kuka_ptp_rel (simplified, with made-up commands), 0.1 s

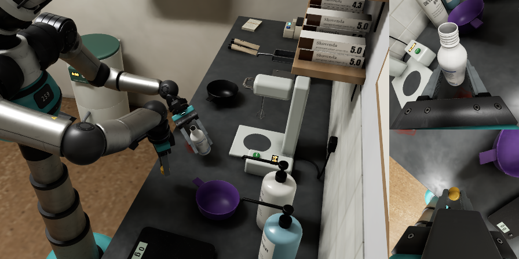R joints 83 4 -108 87 -99 66 -134, 370 94 87, 5 8 -100, 65 -76 -3, 27. L joints -7 35 3 99 71 -46 110, 447 242 72, 69 -47 -55, -70 -62 -36, 45. Torso joints 407. Camera 714 -660 939, -24 73 -64, 95 31 0

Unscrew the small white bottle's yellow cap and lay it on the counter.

R: PTP_REL {A1 -1.87, A2 -1.19, A3 -0.90, A4 -3.13, A5 0.12, A6 -0.32, A7 -1.54}
R: GRIP(0.0)
L: PTP_REL {A1 0.00, A2 -0.03, A3 -0.04, A4 0.11, A5 -0.17, A6 0.00, A7 0.15}
L: GRIP(34.9)
